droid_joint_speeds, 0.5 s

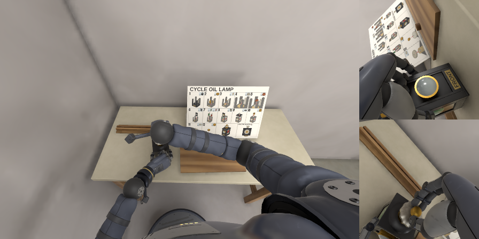R joints 39 16 -64 112 9 -97 65, 472 3 160, 1 0 -100, 100 3 1, 14, tips 14 32 124, 24 61 125, 6 60 125, -10 43 56, -22 42 51. L joints -13 12 -31 110 24 -25 -95, 437 4 73, 89 -3 -45, 4 100 -1, 44, tips 14 -8 124, 14 -89 125, 6 -45 63, -10 -43 56, -22 -41 51. Torso joints 842. Camera 124 -16 708, 61 -14 -78, -22 -97 0

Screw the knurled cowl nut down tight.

[0.39, 0.46, -0.14, -0.21, 1.55, 1.16, -2.04, 0.83, 0.000, -0.002, 0.000, 0.000, 0.000, 0.000, 0.000, 0.002, 0.000, 0.000, 0.000, 0.000, 0.000, 0.000, 0.000, 0.00, 0.01, 0.00, 0.00, 0.01, 0.00, 0.00, 0.70, 0.000, 0.000, 0.000, 0.000, 0.000, 0.000, 0.000, 0.000, 0.000, 0.000, 0.000, 0.000, 0.000, 0.000, 0.000, 0.000]
